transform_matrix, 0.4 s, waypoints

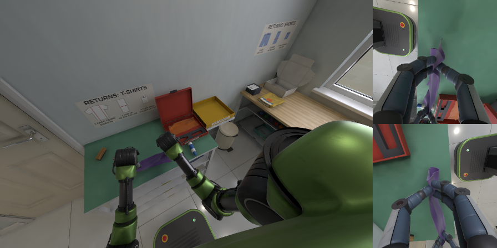R 500 -94 913, 1 0 -100, -100 5 -1, 0, tips 0 -12 144, 12 1 145, -12 1 146. L 498 93 913, 1 0 -100, 100 9 1, 0, tips 0 8 145, 12 -6 146, -12 -5 147. Base. Camera 104 -34 1615, 60 -29 -75, -43 -90 0
right matrix: -0.052 -0.999 0.009 0.500 -0.999 0.052 0.001 -0.094 -0.002 -0.009 -1.000 0.913; gripper: 0.000; thumb: 0.000 -0.012 0.144; index: 0.012 0.001 0.145; middle: -0.012 0.001 0.146
left matrix: -0.087 0.996 0.008 0.498 0.996 0.087 0.000 0.093 -0.001 0.008 -1.000 0.913; gripper: 0.000; thumb: 0.000 0.008 0.145; index: 0.012 -0.006 0.146; middle: -0.012 -0.005 0.147
base: 0.000 0.000 0.000

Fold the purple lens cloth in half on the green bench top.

right matrix: -0.053 -0.999 -0.001 0.412 -0.999 0.053 -0.001 -0.096 0.001 0.001 -1.000 0.899; thumb: 0.000 -0.004 0.141; index: 0.012 -0.004 0.143; middle: -0.012 -0.006 0.143
left matrix: -0.088 0.996 0.001 0.409 0.996 0.088 0.000 0.092 0.000 0.001 -1.000 0.899; thumb: 0.000 -0.004 0.140; index: 0.012 0.001 0.143; middle: -0.012 0.005 0.143
